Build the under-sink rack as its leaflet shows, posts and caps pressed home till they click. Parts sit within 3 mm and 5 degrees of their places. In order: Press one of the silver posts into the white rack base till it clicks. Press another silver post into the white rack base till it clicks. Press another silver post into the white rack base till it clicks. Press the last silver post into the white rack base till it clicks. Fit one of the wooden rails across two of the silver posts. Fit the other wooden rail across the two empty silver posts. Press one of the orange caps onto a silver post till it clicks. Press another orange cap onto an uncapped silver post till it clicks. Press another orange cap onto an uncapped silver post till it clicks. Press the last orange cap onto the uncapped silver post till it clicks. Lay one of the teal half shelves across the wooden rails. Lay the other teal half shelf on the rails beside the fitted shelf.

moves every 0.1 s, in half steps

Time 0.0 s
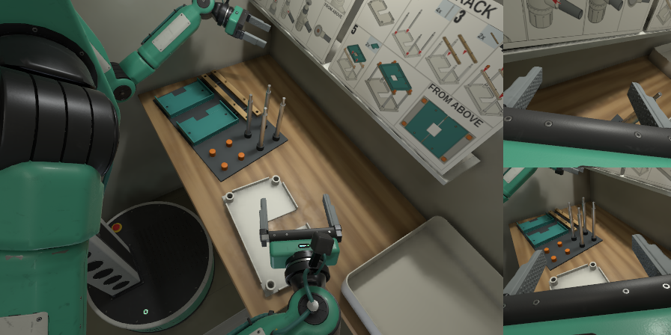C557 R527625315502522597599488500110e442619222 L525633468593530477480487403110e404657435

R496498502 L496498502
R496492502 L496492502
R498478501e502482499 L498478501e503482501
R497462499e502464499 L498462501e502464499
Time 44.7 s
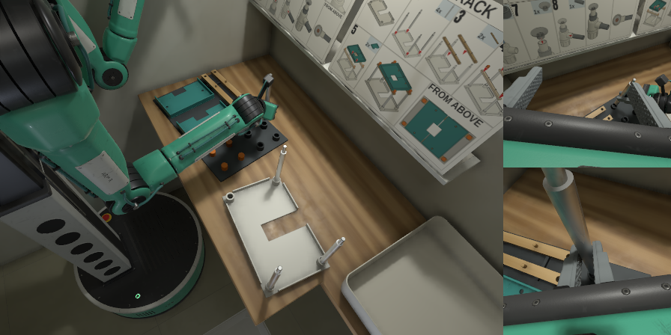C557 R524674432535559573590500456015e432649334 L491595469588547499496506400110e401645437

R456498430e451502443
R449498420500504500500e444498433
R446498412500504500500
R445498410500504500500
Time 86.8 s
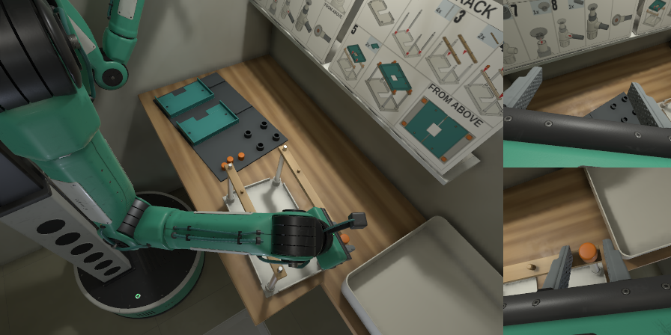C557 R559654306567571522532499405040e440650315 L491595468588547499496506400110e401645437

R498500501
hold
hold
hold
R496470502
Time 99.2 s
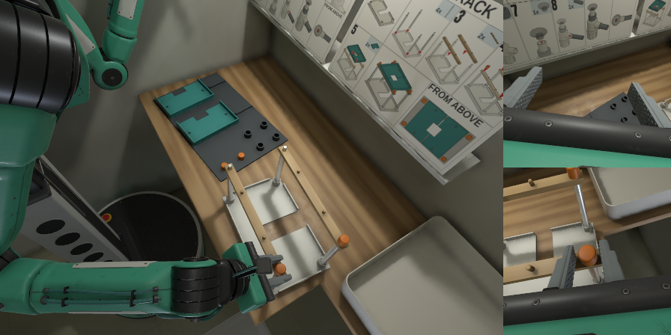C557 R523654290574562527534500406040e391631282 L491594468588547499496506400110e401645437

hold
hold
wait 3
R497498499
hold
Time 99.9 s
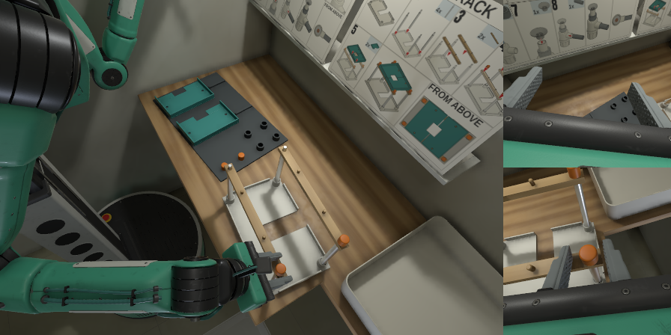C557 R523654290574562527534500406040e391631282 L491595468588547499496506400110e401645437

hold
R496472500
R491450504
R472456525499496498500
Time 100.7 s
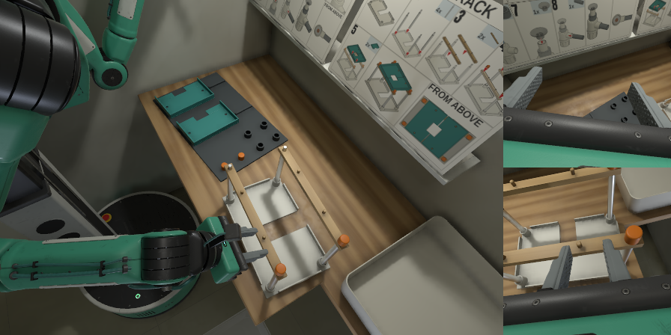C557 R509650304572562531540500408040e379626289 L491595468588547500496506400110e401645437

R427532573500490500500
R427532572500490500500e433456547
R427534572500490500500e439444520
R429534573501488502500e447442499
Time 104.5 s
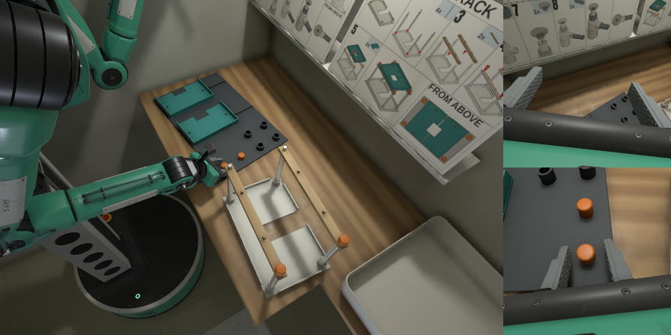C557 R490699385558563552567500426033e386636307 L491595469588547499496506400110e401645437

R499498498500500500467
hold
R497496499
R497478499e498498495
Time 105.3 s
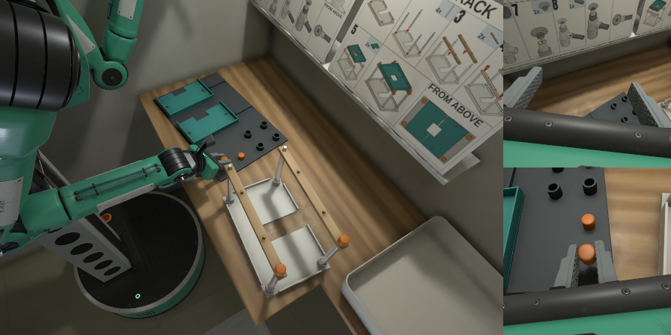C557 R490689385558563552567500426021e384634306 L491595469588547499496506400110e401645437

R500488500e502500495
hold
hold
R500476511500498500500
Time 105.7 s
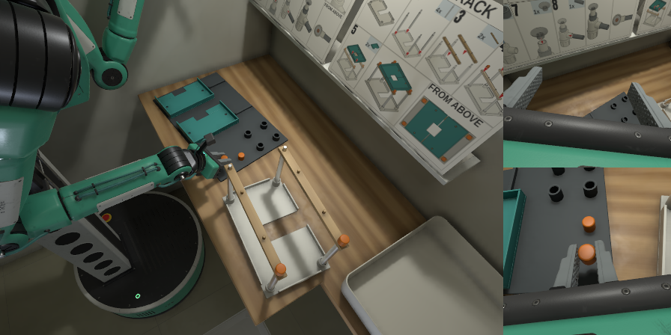C557 R490688385557563552567500426021e384634305 L491595469588547499496506400110e401645437

R504452524500496500500e508506508
R511428535500494500500e517512510
R518414536502492499500e524518516
R526406525502492499500e532522519
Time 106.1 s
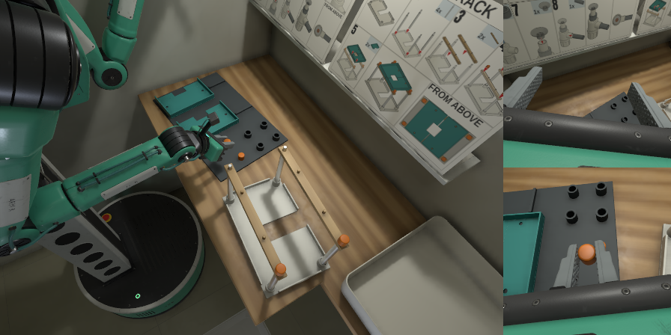C557 R493673392555562555571500429021e387636308 L491595469588547499496506400110e401645437

R535406511500490500500e536524523
R547414488500490500500e541524528
R556424469500490500500e553526516
R560436452499490498500e557526510
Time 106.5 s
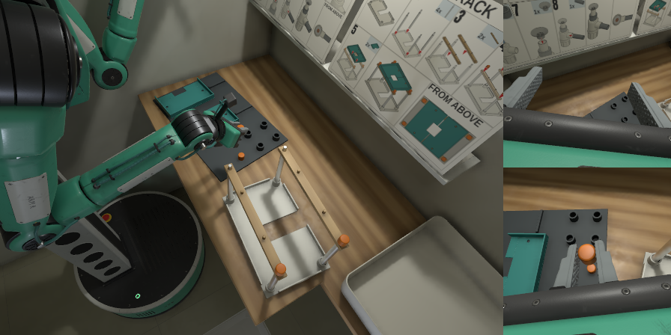C557 R504656389551563559576500434021e396641312 L491595469588547499496506400110e401645437

R563446440499492498500e564524496
R563456435502494499500e562522501
R561462434502494499500e566520491
R548468446500494500500e561516480
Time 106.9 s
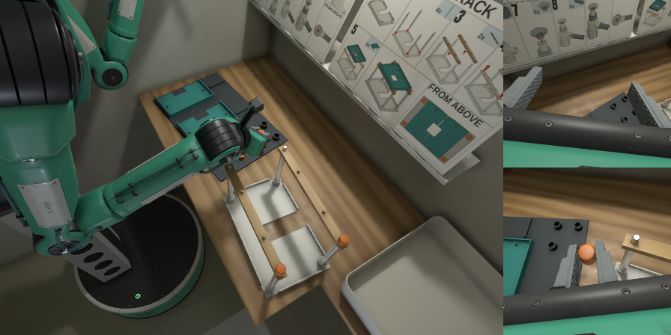C557 R517647376548562562579500439021e409646311 L491595469588547499496506400110e401645437

R536476458e553510472
R518486477500498500500e530504483
R505494491
hold
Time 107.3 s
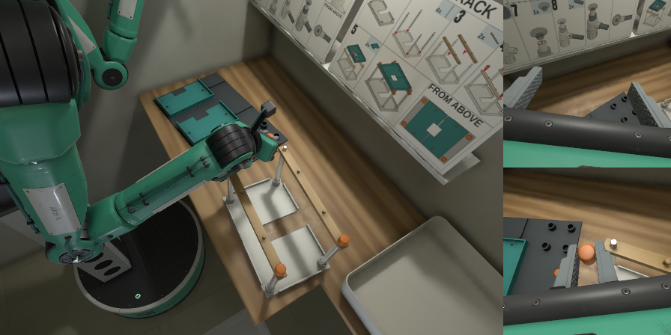C557 R521645372547562563580500440021e416647307 L491595468588547499496506400110e401645437

R498500501499500498500
hold
hold
R521504497
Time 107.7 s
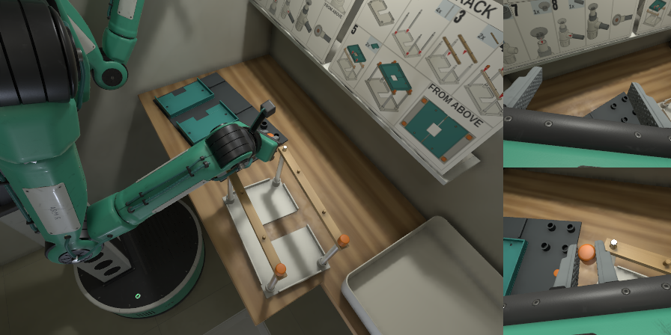C557 R521645372547562563580500440021e415647307 L491595468588547499496506400110e401645437

R543510494
R556512493
R551510493
R531512495
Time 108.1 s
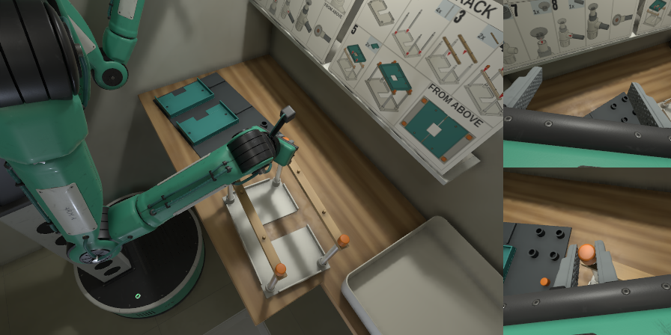C557 R532648371547562563580500440021e425649307 L491595469588547499496506400110e401645437

R507514497
R496518500
R496522500
R497528499
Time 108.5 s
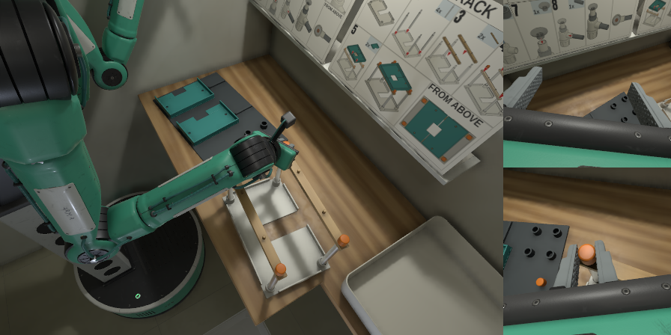C557 R532652371547562563580500440021e424649307 L491595468588547499496506400110e401645437

R499532498
R499522498
hold
hold
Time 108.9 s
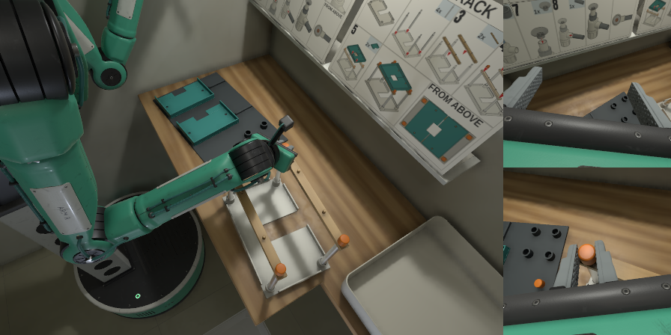C557 R532654371548560564580499440021e423648307 L490595469588547499496506400110e401645437

hold
R499504498e505502496
R497492499e509502496
R497490497
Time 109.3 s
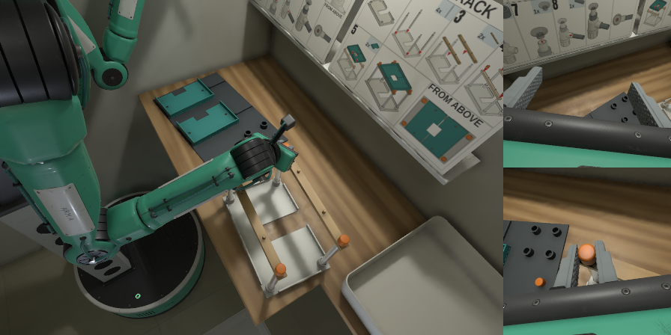C557 R532654371547562563580500440021e424649307 L491595469588547499496506400110e401645437

hold
hold
hold
R498494501
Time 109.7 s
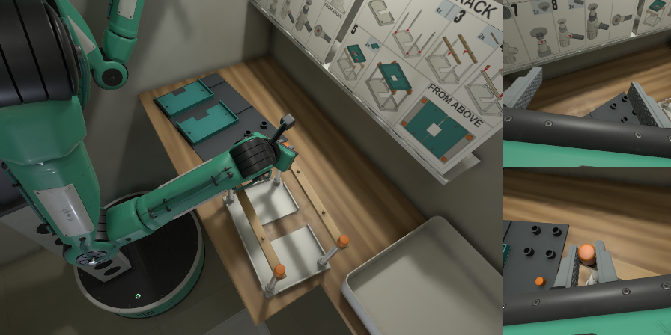C557 R532653371547562563580500440021e424649306 L491594468588547499496506400110e401645437

hold
R498498501
R498504501
R497506499499500498520
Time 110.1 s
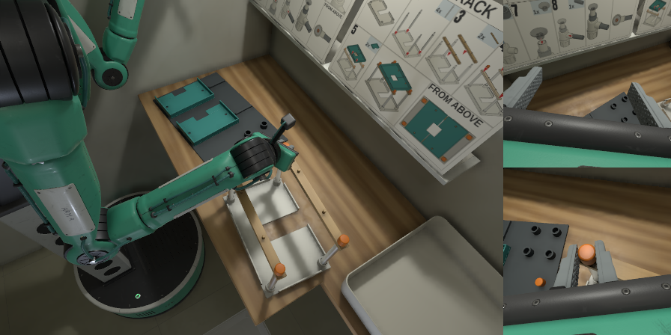C557 R532653371547562563580500440021e424649307 L491595469588547499496506400110e401645437

hold
hold
hold
hold
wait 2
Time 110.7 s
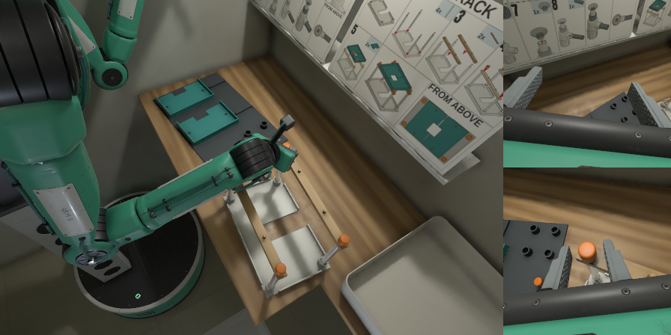C557 R532654371548562562580499440041e423648306 L491595469588547499496506400110e401645437

hold
R496498502
hold
hold
hold
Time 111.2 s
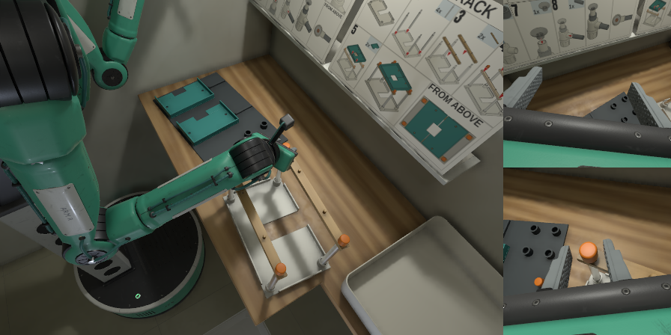C557 R532654371548562562580499440041e423648307 L491595468588547499496506400110e401645437

R497470499
R493446503
R469448524495500504500
R441472545489500509500
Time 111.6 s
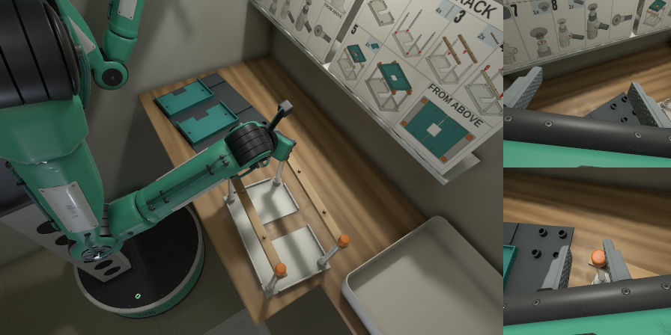C557 R528646374546564561580500440041e425649309 L491595468588547500496506400110e401645437

R429506557487500510500e454498575
R429542557487500510500e435492575
R437572550484500514500e442490552
R447588539479500516500e461490530
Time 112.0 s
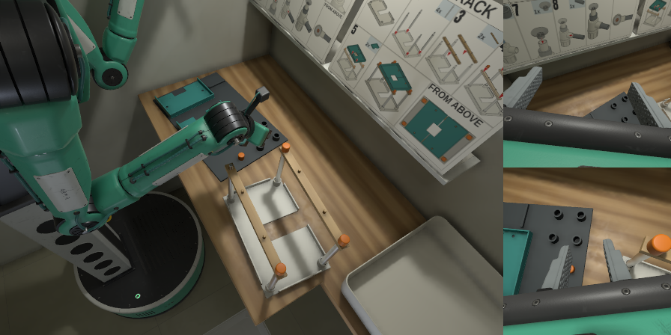C557 R514655386540574553580500440041e413648322 L490595469588547499496506400110e401645437

R455596531480500515500e479494507
R457600527482500514500e484496498
R461600526484500514500e496498491
R463594525486500513500e499498498
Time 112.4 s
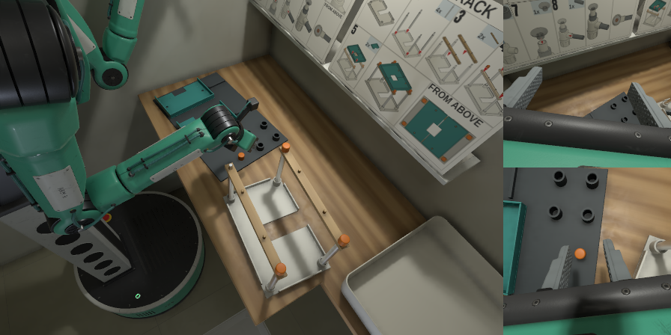C557 R506676392532584543580500440041e410647322 L491595469588547499496506400110e401645437

R469580520487500510500e498500505
R478560514491500508500e497500512
R488530507495500504500e500500509
R494510501
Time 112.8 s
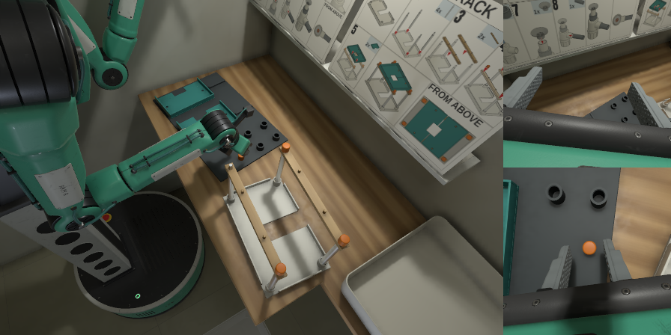C557 R502687395528588538580500440041e409646324 L491595469588547499496506400110e401645437

hold
hold
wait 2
R501498497
hold
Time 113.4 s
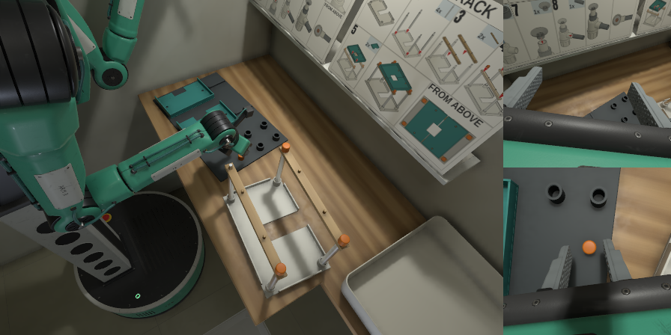C557 R502687394528588538580500440041e409646324 L491595469588547499496506400110e401645437

hold
hold
R503516501
R504534505
R504542505
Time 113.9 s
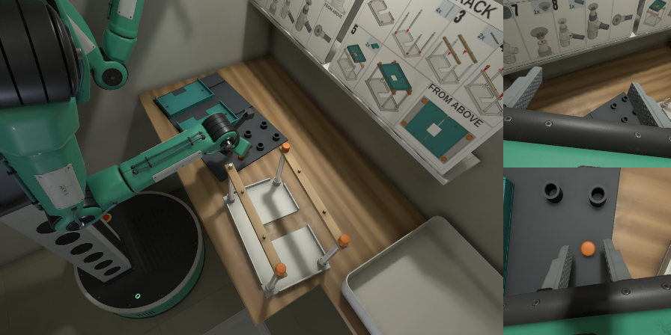C557 R503691395528588538580500440041e409647324 L491595469588547499496506400110e401645437

R502538504
R500534500e509502496
R499530498e508502494
R499518498e505500498
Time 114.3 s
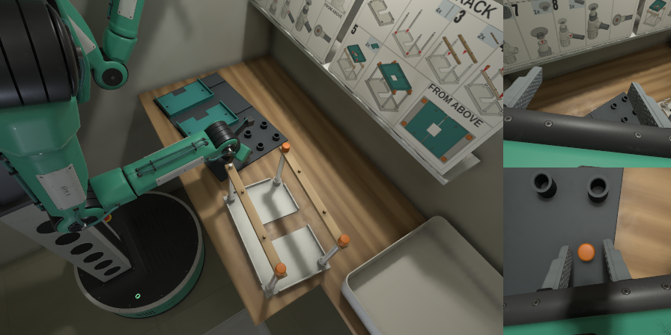C557 R503698395528588538580500440041e410647323 L491595469588547499496506400110e401645437

Re503500501
hold
R497498499500500500460
hold
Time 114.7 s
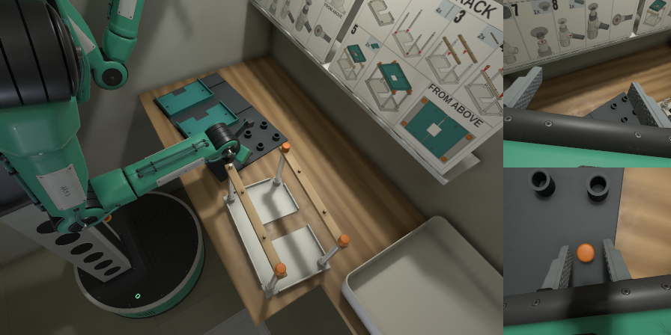C557 R503699395528588538580500440039e411647323 L491595469588547499496506400110e401645437

hold
hold
R499496498
R499478498
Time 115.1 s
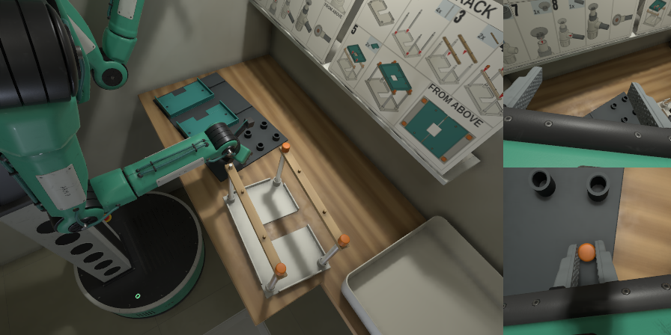C557 R503699395528588538580500440021e410647323 L491595469588547499496506400110e401645437

R497456499
R498448501
R498454501e504500505
R499472498
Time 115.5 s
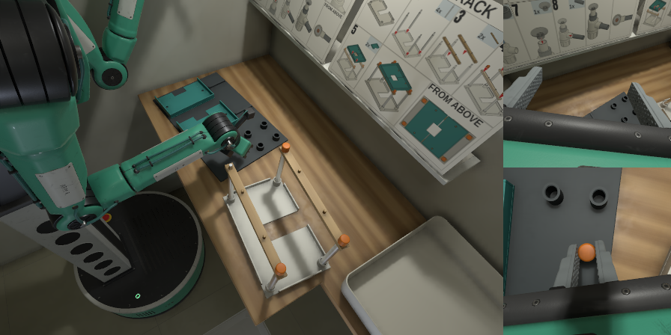C557 R503689395528588538580500440021e410646325 L491595469588547499496506400110e401645437

hold
R499498498
hold
hold
R499498498
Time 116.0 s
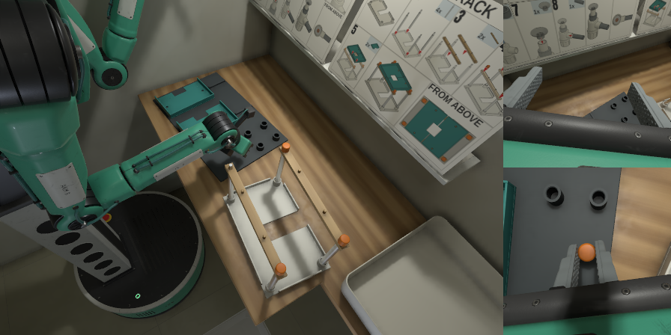C557 R503689395528588538580500440021e410646324 L491595469588547499496506400110e401645437

R500486491500498500500
R499466478500492500500
R499446463500484500500
R498428451500478500500e528508450
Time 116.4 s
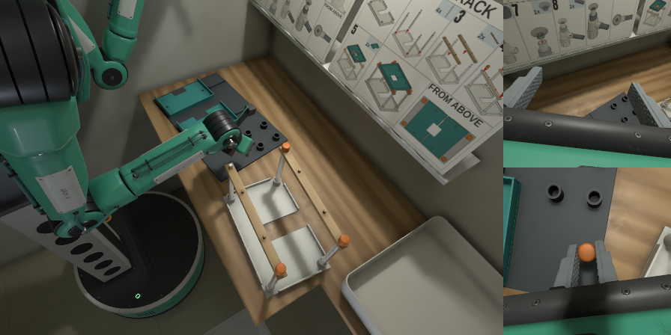C557 R503681390525588540584500446021e411647321 L491595469588547499496506400110e401645437

R499418444500476500500e537508445
R499416439500476500500e541506445
R500420435500474500500e544504446
R498424431500474500500e547502442
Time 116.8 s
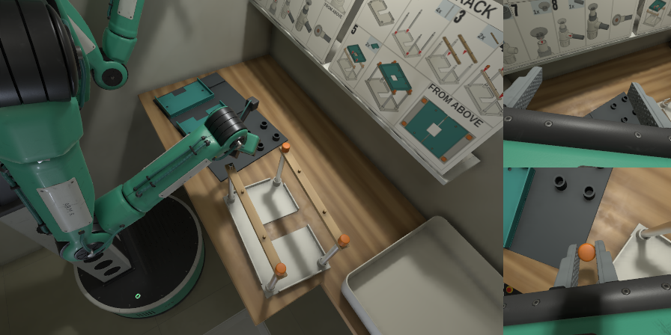C557 R503664377518588544593500462021e418648309 L491595469588547499496506400110e401645437

R498428426500474500500e548498440
R500432419498474501500
R501440417499474503500
R500448415501474502500e540484428
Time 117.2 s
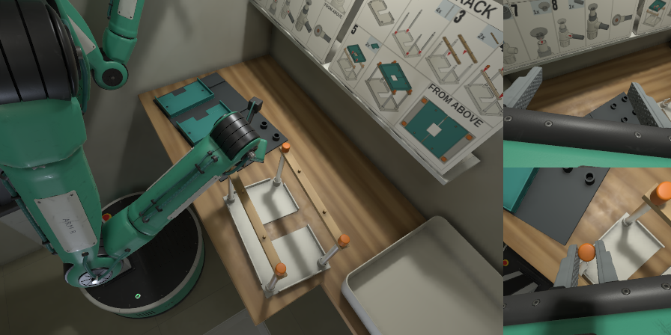C557 R504651360509588546598500480021e427647296 L491595468588547499496506400110e401645437

R498456422500478500500e539474409
R500468435500482500500e537466401
R499480457500488500500e529472426
Re513486466
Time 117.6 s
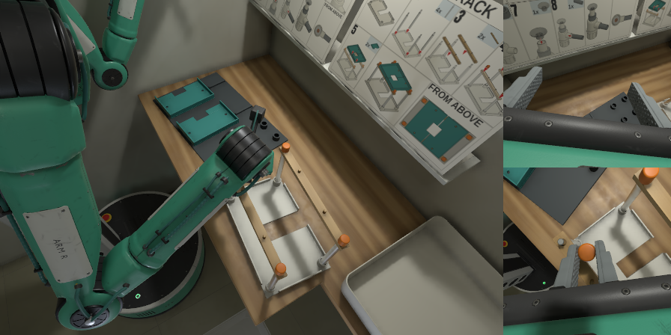C557 R504645348504588547600500491021e434641278 L491595468588547499496506400110e401645437

hold
hold
R498498501
R494498501
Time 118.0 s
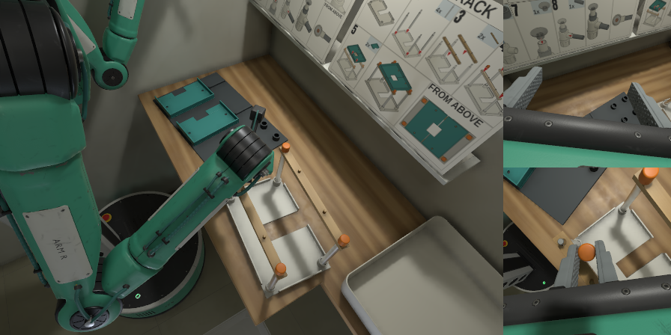C557 R504645349504588547600500491021e434641277 L491595469588547499496506400110e401645437

R479504511
R461510526
R453512532
R456510530
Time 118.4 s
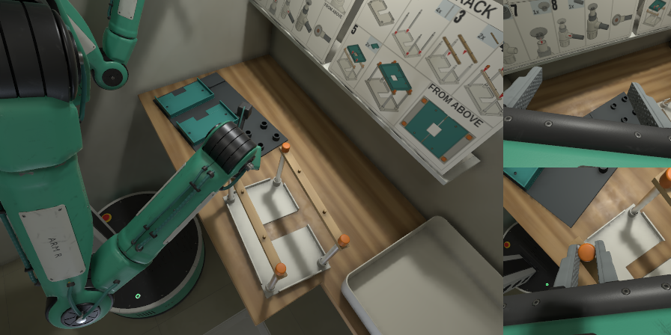C557 R497647354504588547600500491021e429641279 L491595468588547499496506400110e401645437

R473514518
R490516507
R497520499
R497522499
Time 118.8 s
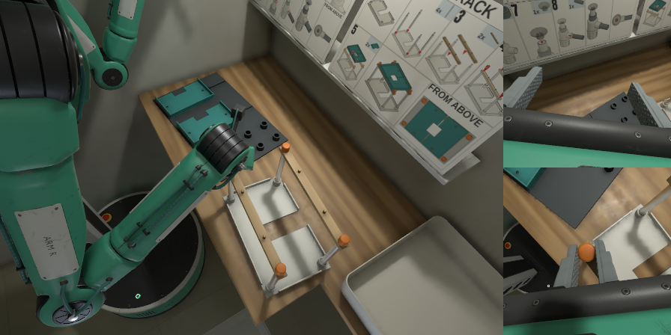C557 R495651355504588547600500491021e425641280 L491595468588547499496506400110e401645437

R497528499
R498534501
R498520501
hold
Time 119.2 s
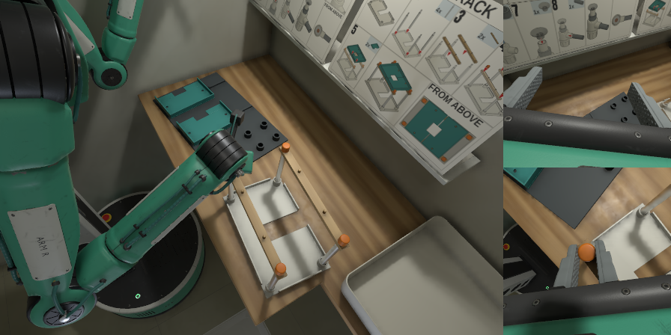C557 R495654355505588548600500491021e422640279 L490594468588547499496506400110e401645437

hold
hold
R497504499
R497492499
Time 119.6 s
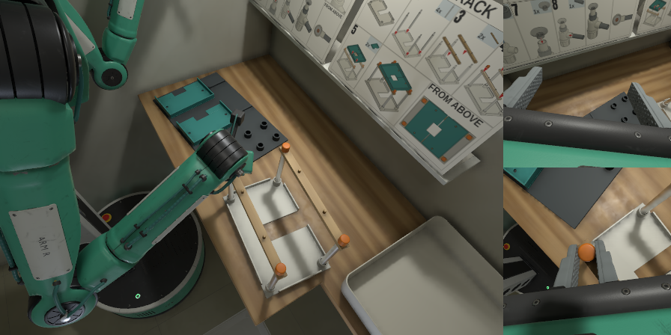C557 R495654355504588548600500491021e422641279 L491595469588547499496506400110e401645437

R497488499
hold
hold
hold
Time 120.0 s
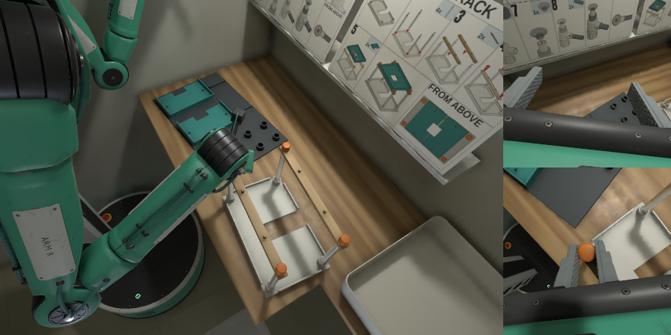C557 R495653355504588547600501491021e423641279 L491594468588547499496506400110e401645437

hold
hold
R498500501
R497506499499500498519
hold
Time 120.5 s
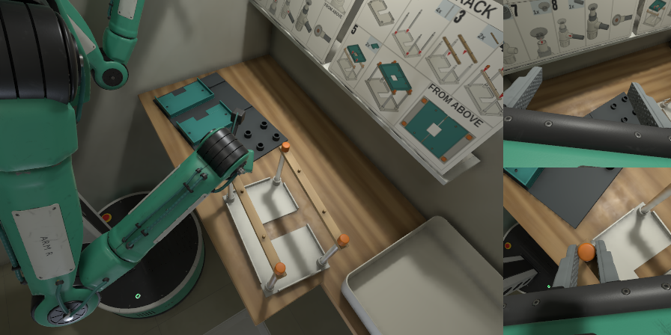C557 R495654355504588547600500491033e423641279 L491595468588547499496506400110e401645437

hold
hold
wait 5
R496500502
hold
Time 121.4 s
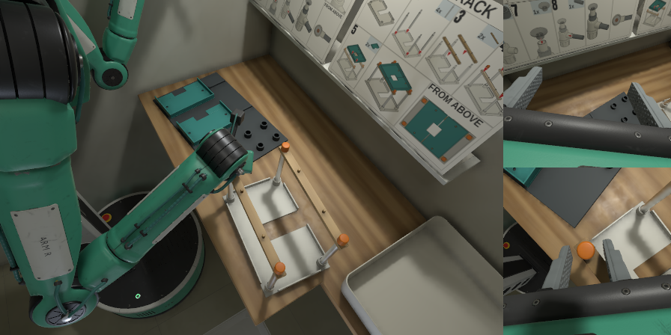C557 R494654355504588547600500491040e422641279 L491595468588547499496506400110e401645437

hold
R497498499
hold
R497484499
R497460499
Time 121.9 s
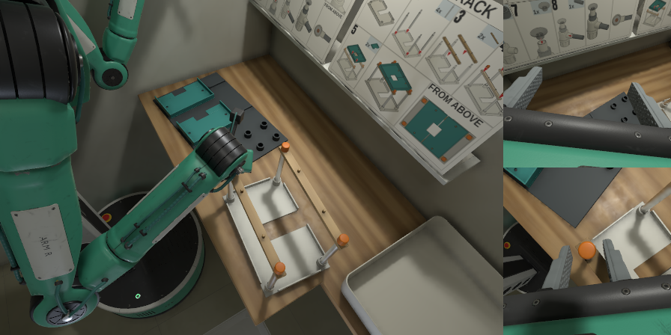C557 R494652355504588547600500491040e423641279 L491595468588547499496506400110e401645437

R489454516503494501497
R473474543508486503500e524508514
R459502566511480504495
R451524578512476503500
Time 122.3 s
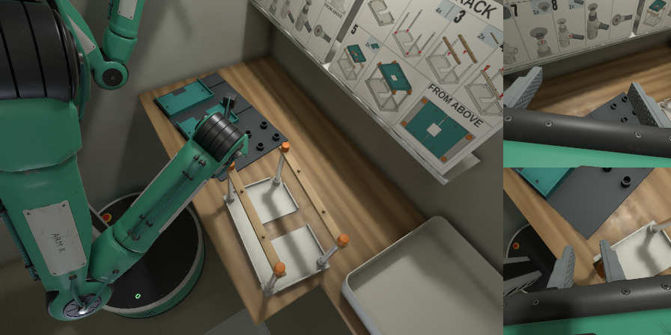C557 R489649365497586552600502501032e427642282 L491595468588547500496506400110e401645437

R448540582515472504496
R448548582515472504500
R448550580515474504500
R449552577514474502500
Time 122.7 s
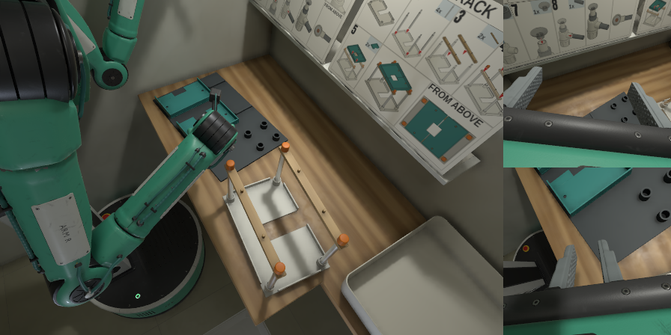C557 R478659382484580559598504521028e424644288 L491595468588547499496506400110e401645437

R451554576517472504500
R452556574517470504500
R451558572517470504497
R451560572515472504500
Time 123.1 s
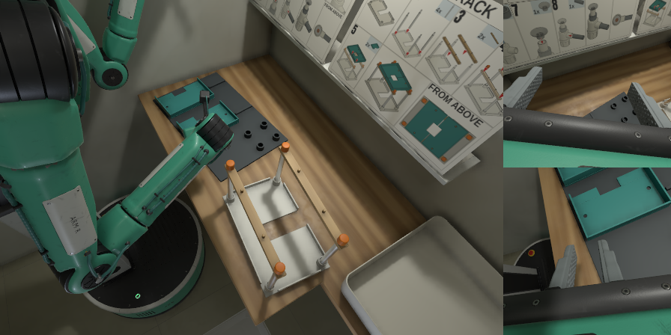C557 R468671397469572562591503542025e424646294 L491595469588547499496506400110e401645437

R453560571515472504500
R454560568515474504500
R460552559512476503500
R467542545510482502500
